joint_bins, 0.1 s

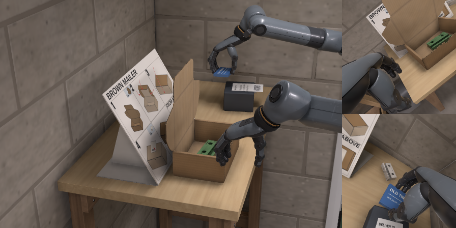R joints 15 68 -2 96 58 -71 29, 596 -504 149, 0 10 -99, 96 -28 -2, 50, tips 17 14 124, 27 81 125, 6 81 125, -16 82 121. L joints 73 82 -81 130 55 -48 64, 545 137 145, -1 -8 -100, -95 32 -2, 63, tips 17 -7 124, 27 -86 125, 6 -87 124, -16 -86 121. Torso joints 667. Base. Camera 598 1235 773, 10 -90 -42, -99 -10 -2

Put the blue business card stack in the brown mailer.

126 127 127 139 123 126 136 95 128 128 128 128 128 128 128 128 128 128 128 128 128 128 128 129 128 128 128 166 128 128 128 128 128 128 128 128 128 128 128 128 128 128 128 128
